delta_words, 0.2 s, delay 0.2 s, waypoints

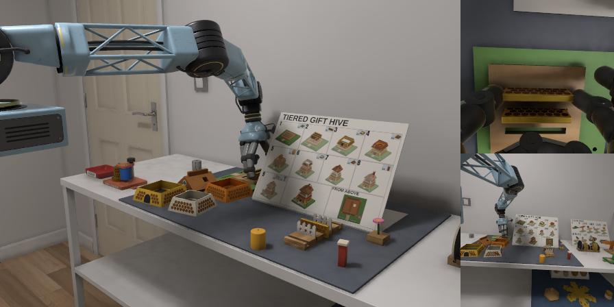R 100 390 1477, 12 98 -18, -70 -5 -71, 74, tips 0 -49 176, 30 71 178, 0 49 180, -30 -25 119. Camera 443, 0 22 98, 100 2 0

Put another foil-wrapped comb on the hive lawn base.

R right 0 tipaway 0 open 44t500474498i500501500m500516500r500500501
